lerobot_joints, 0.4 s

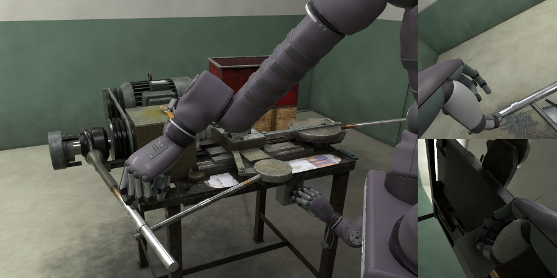R joints 107 103 29 100 -106 -84 -72, 403 -453 687, 81 -57 -11, 38 38 84, 6, tips 16 32 139, 23 51 140, 4 53 140, -13 54 136, -27 50 121. L joints -34 21 -34 124 -79 33 125, 608 266 1045, 14 -10 -98, -59 -81 0, 25, tips 15 -13 139, 15 -71 141, 7 -35 79, -9 -32 70, -22 -32 63. Torso joints 573. Camera 248 808 1439, 35 -86 -38, -92 -38 0
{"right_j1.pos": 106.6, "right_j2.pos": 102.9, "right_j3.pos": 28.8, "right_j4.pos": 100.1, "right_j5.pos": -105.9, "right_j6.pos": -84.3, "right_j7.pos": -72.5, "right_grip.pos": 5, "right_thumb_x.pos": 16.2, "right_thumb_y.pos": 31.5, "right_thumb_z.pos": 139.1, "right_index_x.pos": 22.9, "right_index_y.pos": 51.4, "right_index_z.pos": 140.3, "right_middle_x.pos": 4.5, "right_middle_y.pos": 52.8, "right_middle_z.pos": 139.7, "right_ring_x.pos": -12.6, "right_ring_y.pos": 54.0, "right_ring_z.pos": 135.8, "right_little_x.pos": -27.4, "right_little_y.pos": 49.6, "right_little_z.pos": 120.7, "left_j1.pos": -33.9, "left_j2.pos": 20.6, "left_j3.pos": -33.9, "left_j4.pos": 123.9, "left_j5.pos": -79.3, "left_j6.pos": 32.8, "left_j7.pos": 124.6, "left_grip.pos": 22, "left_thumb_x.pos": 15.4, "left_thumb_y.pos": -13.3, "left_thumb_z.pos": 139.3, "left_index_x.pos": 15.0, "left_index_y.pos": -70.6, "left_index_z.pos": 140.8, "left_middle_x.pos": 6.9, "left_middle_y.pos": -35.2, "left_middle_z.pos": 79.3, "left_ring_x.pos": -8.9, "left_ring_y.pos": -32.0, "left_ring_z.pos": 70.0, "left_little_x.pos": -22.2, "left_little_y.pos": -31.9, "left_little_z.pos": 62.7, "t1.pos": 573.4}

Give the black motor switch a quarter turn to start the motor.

{"right_j1.pos": 105.1, "right_j2.pos": 110.6, "right_j3.pos": 31.1, "right_j4.pos": 92.5, "right_j5.pos": -106.2, "right_j6.pos": -95.7, "right_j7.pos": -55.2, "right_grip.pos": 0, "right_thumb_x.pos": 20.6, "right_thumb_y.pos": 73.1, "right_thumb_z.pos": 118.7, "right_index_x.pos": 18.1, "right_index_y.pos": 28.6, "right_index_z.pos": 129.0, "right_middle_x.pos": 4.8, "right_middle_y.pos": 40.4, "right_middle_z.pos": 133.9, "right_ring_x.pos": -11.7, "right_ring_y.pos": 47.5, "right_ring_z.pos": 132.9, "right_little_x.pos": -27.4, "right_little_y.pos": 49.7, "right_little_z.pos": 120.8, "left_j1.pos": -33.9, "left_j2.pos": 20.6, "left_j3.pos": -33.9, "left_j4.pos": 123.9, "left_j5.pos": -79.2, "left_j6.pos": 32.8, "left_j7.pos": 124.5, "left_grip.pos": 21, "left_thumb_x.pos": 15.4, "left_thumb_y.pos": -13.1, "left_thumb_z.pos": 139.5, "left_index_x.pos": 15.1, "left_index_y.pos": -71.0, "left_index_z.pos": 140.6, "left_middle_x.pos": 6.9, "left_middle_y.pos": -35.2, "left_middle_z.pos": 78.6, "left_ring_x.pos": -8.8, "left_ring_y.pos": -32.1, "left_ring_z.pos": 69.5, "left_little_x.pos": -22.2, "left_little_y.pos": -31.9, "left_little_z.pos": 62.8, "t1.pos": 573.2}
